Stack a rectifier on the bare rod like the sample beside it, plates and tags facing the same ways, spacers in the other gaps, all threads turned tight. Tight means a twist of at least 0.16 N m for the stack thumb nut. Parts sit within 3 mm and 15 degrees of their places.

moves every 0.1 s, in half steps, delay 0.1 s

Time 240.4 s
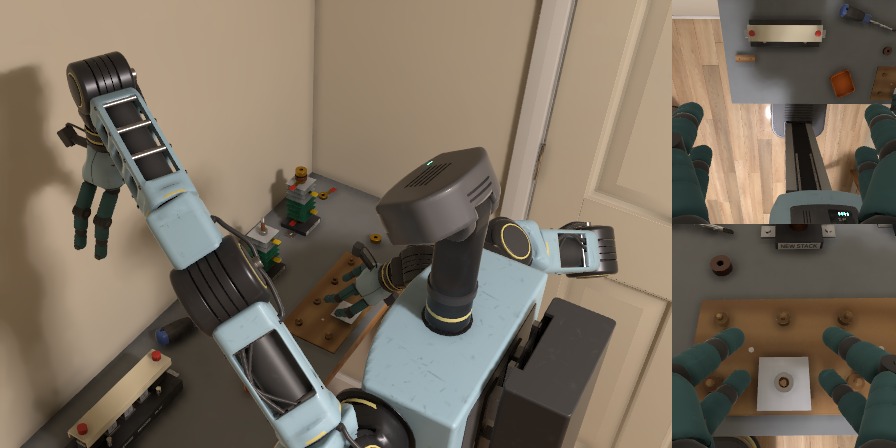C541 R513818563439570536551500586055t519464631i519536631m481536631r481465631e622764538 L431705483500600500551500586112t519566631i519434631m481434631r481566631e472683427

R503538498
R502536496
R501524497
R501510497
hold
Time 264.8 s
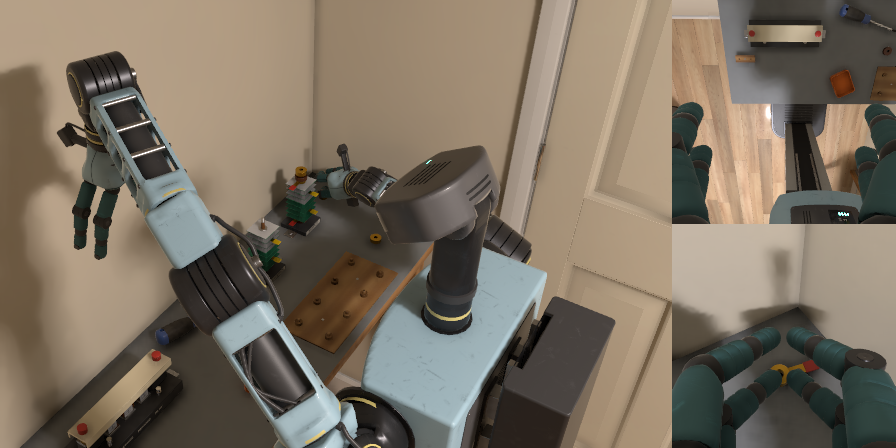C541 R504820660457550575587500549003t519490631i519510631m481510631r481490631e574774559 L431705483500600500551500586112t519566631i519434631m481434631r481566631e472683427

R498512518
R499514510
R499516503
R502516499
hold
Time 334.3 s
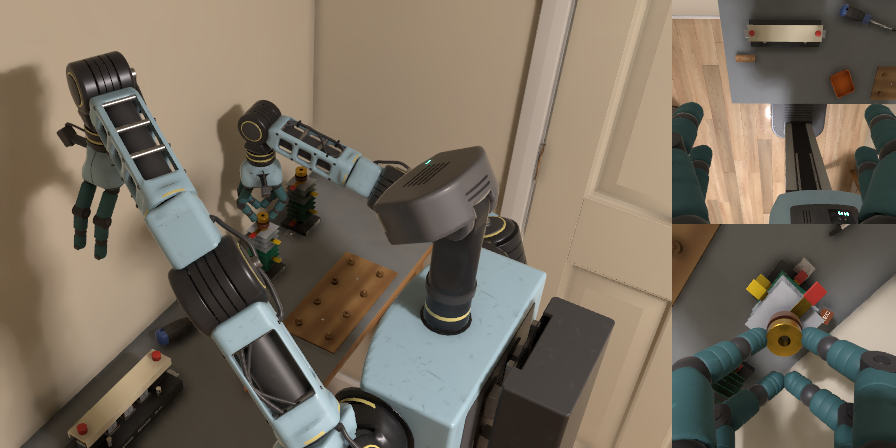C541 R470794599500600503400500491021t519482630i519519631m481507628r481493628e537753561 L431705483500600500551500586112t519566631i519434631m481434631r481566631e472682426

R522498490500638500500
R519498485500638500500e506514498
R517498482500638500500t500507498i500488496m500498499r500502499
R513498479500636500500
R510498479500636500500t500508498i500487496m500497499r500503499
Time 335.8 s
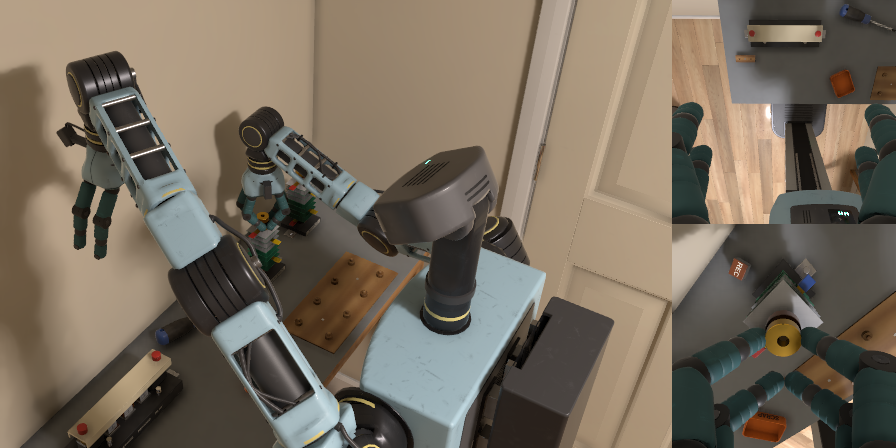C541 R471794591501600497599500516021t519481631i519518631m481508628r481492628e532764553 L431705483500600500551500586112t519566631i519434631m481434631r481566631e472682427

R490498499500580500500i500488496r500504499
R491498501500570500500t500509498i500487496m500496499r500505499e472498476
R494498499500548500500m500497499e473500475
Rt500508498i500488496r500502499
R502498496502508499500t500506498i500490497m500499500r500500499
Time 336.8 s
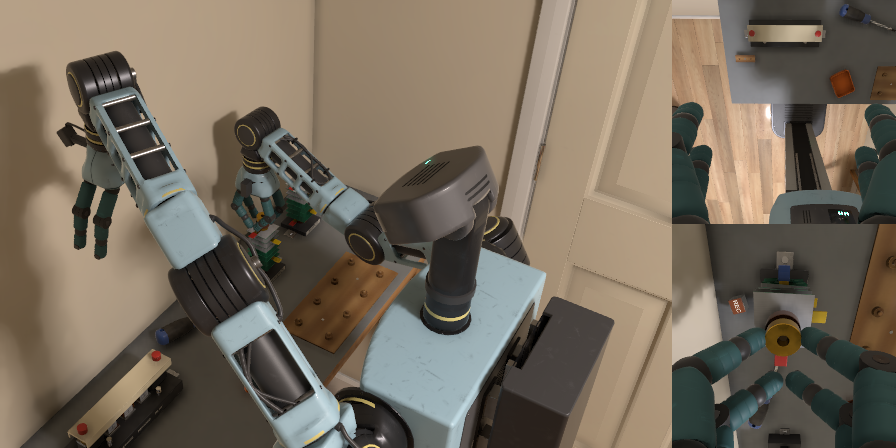C541 R468794591498600497589500454022t518481631i519519631m481509629r481491629e527764548 L431705483500600500551500586112t519566631i519434631m481434631r481566631e472682426

R516498494500414500500t500497500i500503500m500502500r500498500e524494525
R521498496500388500500t500495500i500505500m500505500r500495501e533492531
R523498499500370500500t500495499i500505499m500511501r500489502e532490529
R524500503500364500500t500499500i500502500m500511502r500489503
R522498507498360501500m500509502r500491502
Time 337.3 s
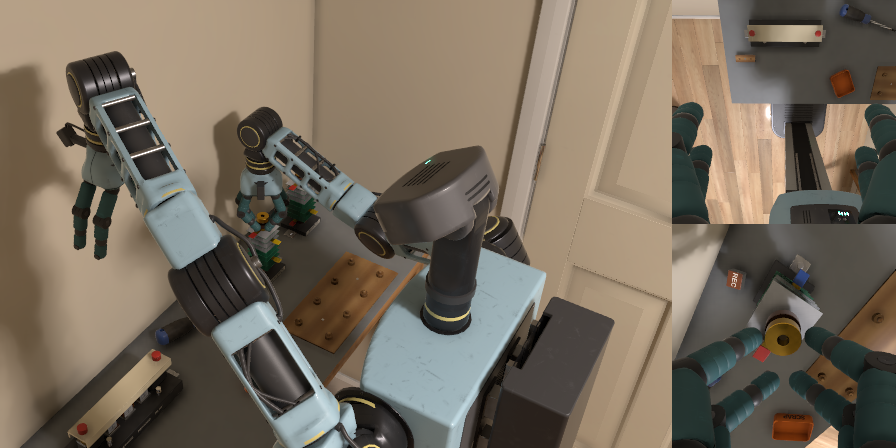C541 R471794590501600497599500515031t518476631i519523631m481513629r481487629e532764553 L431705483500600500551500586112t519566631i519434631m481434631r481566631e472682426

R519498511498360501500m500506501r500494501
R514496514500360500500
R511498517500360500500
R507498517500360500500
R505498518500360500500
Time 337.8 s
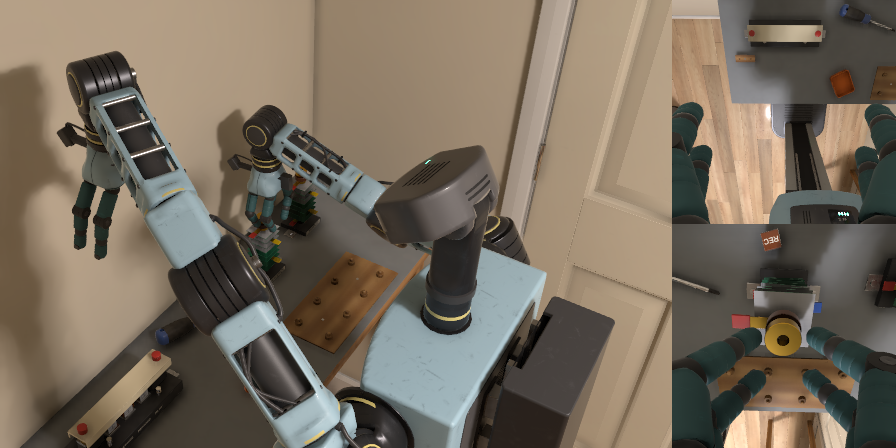C541 R475794593503600499537500593031t518477631i519524631m481523631r481477631e537761557 L431705483500600500551500586112t519566631i519434631m481434631r481566631e472682426

R499498517500360500500
R495498518500360500500
R489498517500360500500
R487498513500360500500
R484498508500360500500
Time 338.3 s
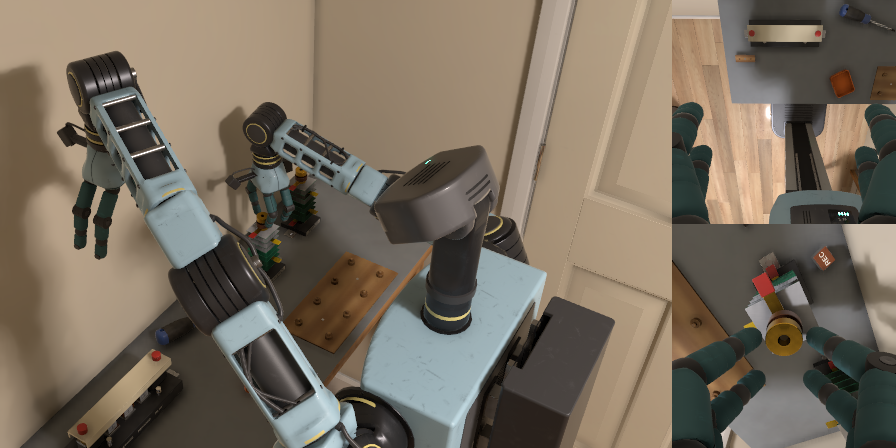C541 R474794598503600502438500578031t518477631i519524631m481523631r481477631e538757560 L431705483500600500551500586112t519566631i519434631m481434631r481566631e472682426

R482496505500360500500
R481498501500360500500
R481496496500364500500
R484498494500384500500
R488498493501410502500
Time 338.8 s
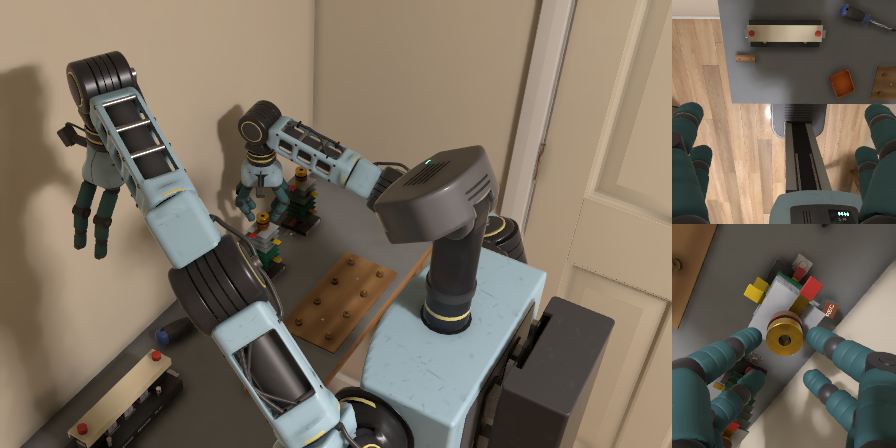C541 R470794600500600503401500485031t518477631i519524631m481523631r481477631e536753560 L431705483500600500551500586112t519566631i519434631m481434631r481566631e472682426

R494498494501446502500
R498498494500474500500
hold
hold
hold
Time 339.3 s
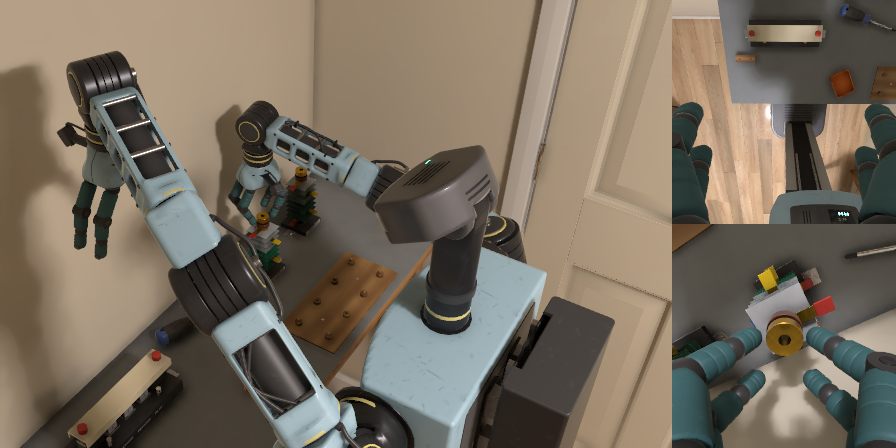C541 R468794599498600503416500446031t518477631i519524631m481523631r481477631e535752560 L431705483500600500551500586112t519566631i519434631m481434631r481566631e472682426

R506498498500526500500t500506500i500495500m500496501r500504501e503496501
R510498501501554502500
R516498502501590502500t500505500i500495500m500496500r500504500
R519498499500614500500t500502499i500498499
R522498497500632500500t500505498i500493498m500494498r500506498
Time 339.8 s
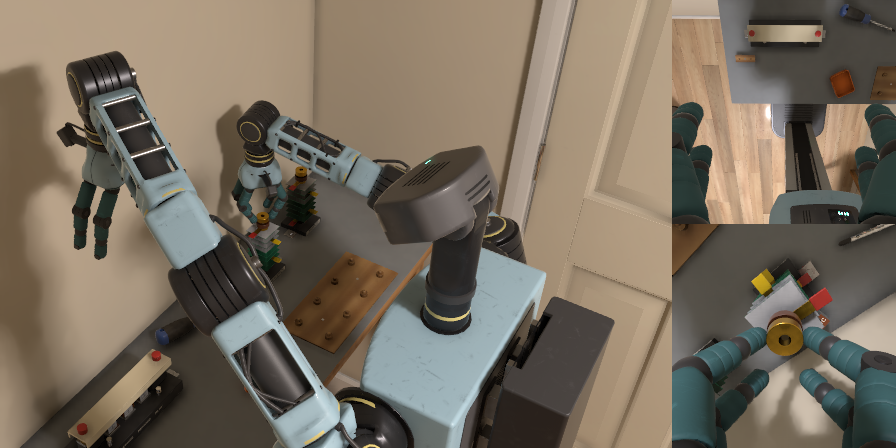C541 R469794599499600504405500470023t518481632i519520631m481520631r481481631e536752561 L431705483500600500551500586112t519566631i519434631m481434631r481566631e472682426

R522498493500638500500t500508497i500488496m500489496r500511496
R521498488500642500500t500508497i500487495m500489496r500511496
R519498485500642500500t500510497i500486495m500491497r500509497
R516498480500642500500
R513498477500642500500m500498499r500502499e501516494
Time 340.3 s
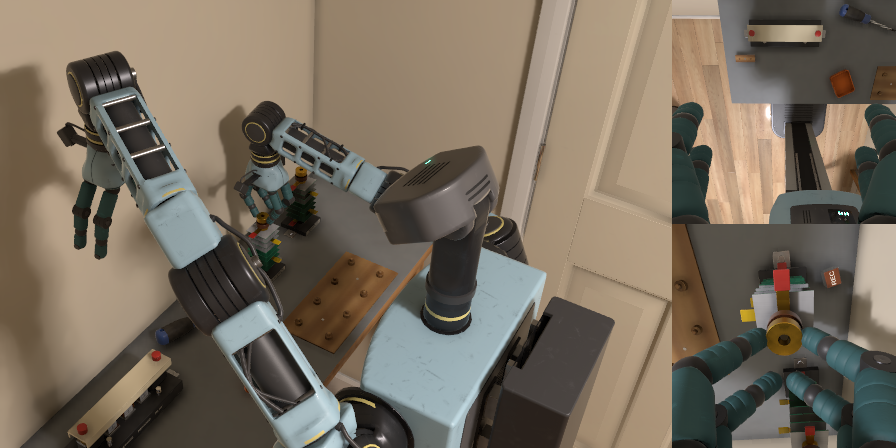C541 R474794598502600503424500565020t518482631i519519631m481508627r481492627e538756560 L431705483500600500551500586112t519566631i519434631m481434631r481566631e472682426

R509498477500642500500t500509497i500487496
R503498476500644500500t500508497i500488496m500501500r500499500
R499498477500644500500t500507498i500489497m500502501r500498501
R494498477500642500500i500490497
R491498479500640500500t501509497i500489496m500500501r500500501
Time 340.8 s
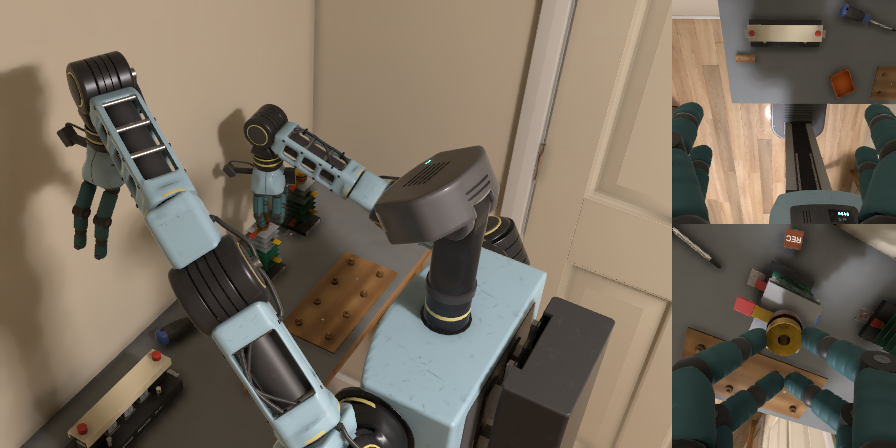C541 R475794594503600499521500598021t518482631i519519631m481508627r481492627e538760558 L431705483500600500551500586112t519566631i519434631m481434631r481566631e472682426

R488498482500636500500
R488498486500618500500
R491498489500594500500t500507498i500491497m500501500r500499500
R494498494502558499500m500503500r500498500
R498498497502528499500t500506498i500493498m500504501r500497501
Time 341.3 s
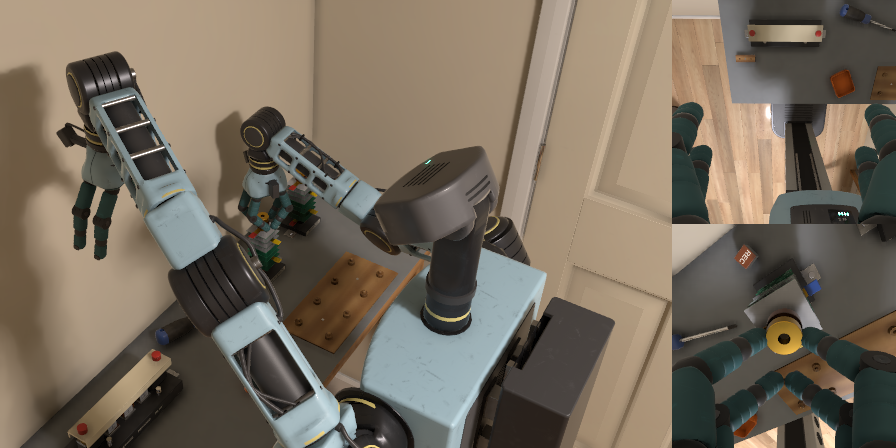C541 R472794590501600496591501541021t518482631i519519631m481508628r481492628e534764554 L431705482500600500551500586112t519566631i519434631m481434631r481566631e472682426

Rr500497501
Rt501507498i499490497m500499500r500501500
Rt501509497i499488496m500496498r500503498
Rt501507498i500491497m500497499r500503499
Rt500502499i500497499m500501500r500499500
Rt500499500i500501500m500504501r500497501
Rt500497500i500503500m500506501r500494501
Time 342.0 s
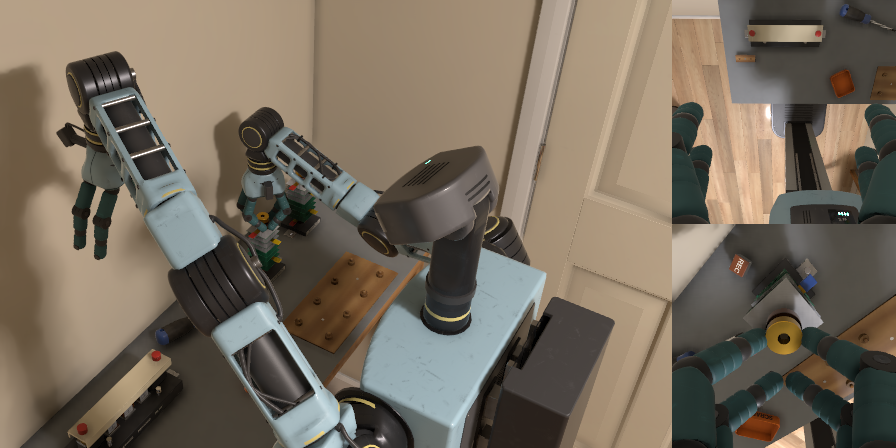C541 R472794590501600497595500530021t518482631i519519631m481509628r481491628e533764553 L431705482500600500551500586112t519566631i519434631m481434631r481566631e472682426

Rt500495500i500505500m500507501r500493501
hold
Rt500498500i500501500m500505501r500494501
Rm500505501r500494501
Rm500505502r500494502
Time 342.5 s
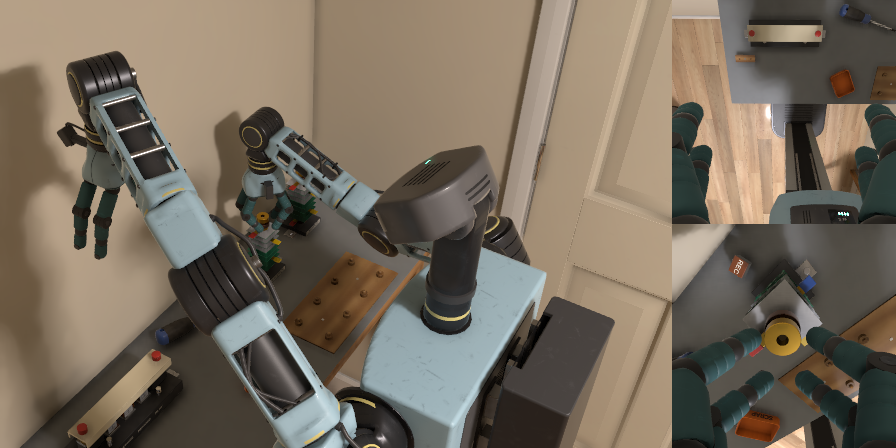C541 R472794591501600497595500530031t518476631i519524631m481517629r481484629e533764554 L431705483500600500551500586112t519566631i519434631m481434631r481566631e472682426

Rt501500500m500504501
Rm500503501r500497501
R502498499
hold
Ri500501500m500501500r500499500
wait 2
Rt500512500i500489500m500489500r500511500
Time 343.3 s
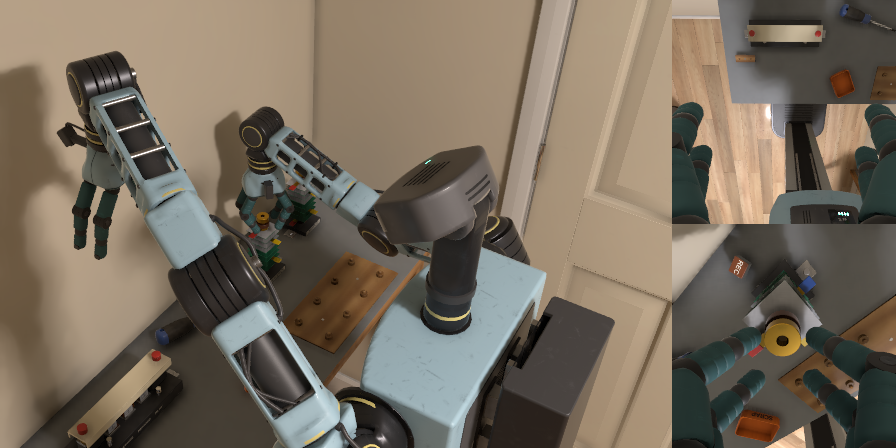C541 R472794591501600497595500530031t519476631i519524631m481523631r481477631e533764554 L431705483500600500551500586112t519566631i519434631m481434631r481566631e472682426

Rt500506498i500491498m500492498r500508498
Rt500501500i500497500m500497500r500503500
Rm500496501r500504501
Rm500497501r500503501
Rm500496500r500504500
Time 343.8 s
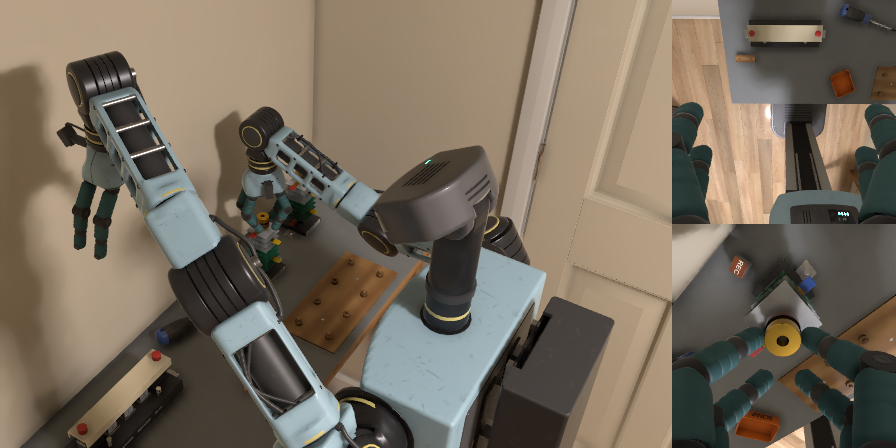C541 R472794591501600497595500530024t519479631i519519631m481515631r481485631e533764554 L431705483500600500551500586112t519566631i519434631m481434631r481566631e472682426

Rt500509497i500487496m500490495r500511495
Rt500518493i500475489m500479488r500522488
Rt500524489i500466481m500472482r500529482
R502498496m500478486r500522486
R502498496500506500500i500466481m500478486r500522486
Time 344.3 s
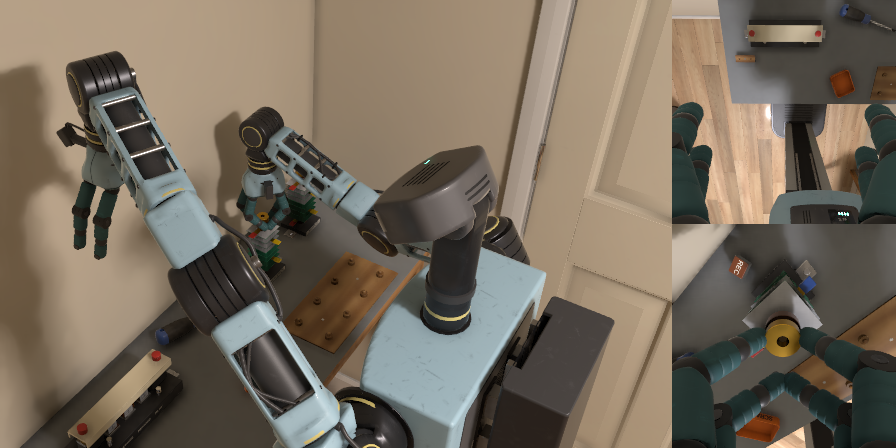C541 R472794591501600497595500530019t519482630i519517631m481505627r481495627e533764554 L431705483500600500551500586112t519566631i519434631m481434631r481566631e472682426

R499496496500518500500
R498496497500528500500
R497496495501534502500
R497498495501536502500
R497498495501536502500
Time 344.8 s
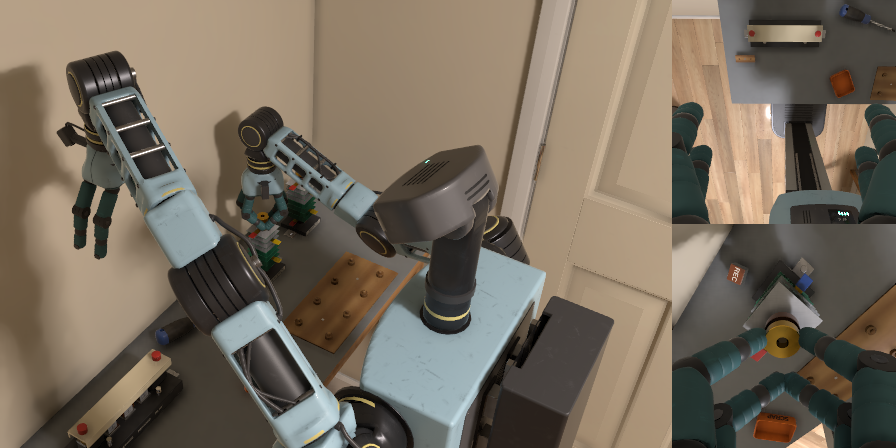C541 R471794591501600497599500515019t519482630i519517631m481505627r481495627e532764553 L431705483500600500551500586112t519566631i519434631m481434631r481566631e472682426

R498498497500532500500
R498496497500524500500
R499496498500516500500
R501498497500512500500e499494503
R501498497500512500500
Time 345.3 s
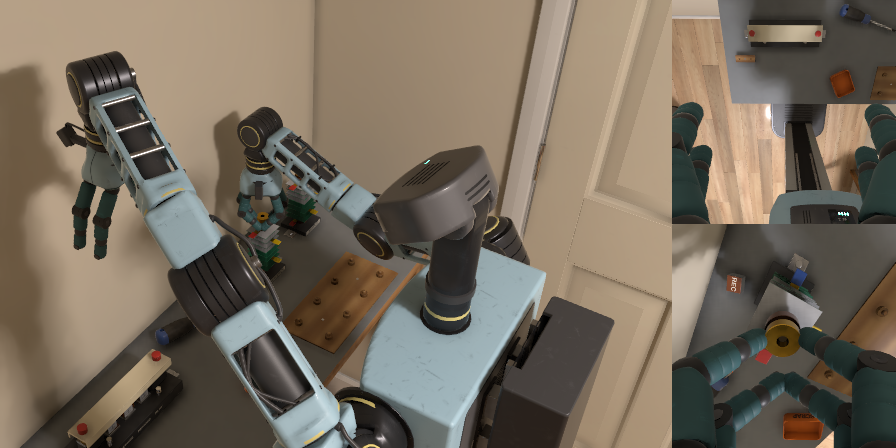C541 R470794591500600496600500496019t518482630i519517631m481505627r481495627e531764552 L431705483500600500551500586112t519566631i519434631m481434631r481566631e472682426

R501498497500514500500
R501498497500514500500
R499498498500514500500
R501498497500512500500
R501498497501512502500
